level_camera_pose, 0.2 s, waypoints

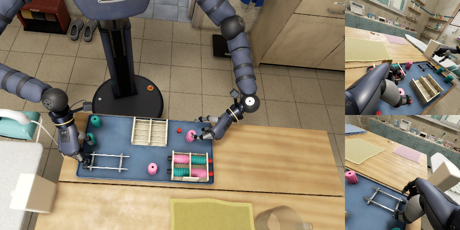R -224 827 246, 34 94 -1, -4 0 -100, 32, tips 15 14 124, 15 79 125, 6 44 74, -10 40 66, -21 39 60. L 173 821 347, -80 58 17, 21 0 98, 32, tips 15 -14 125, 15 -79 125, 6 -44 74, -10 -40 66, -22 -39 60. Camera 937, 9 89 44, 100 -10 0
R444707311534594499496500400032t500500500i500500500m500500500r500500500l500500500 L543705337420558517521500598032t500500500i500500500m500500500r500500500l500500500

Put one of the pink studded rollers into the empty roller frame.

R444707312535594499496500400032l501500500 L543707337420558517521500598032
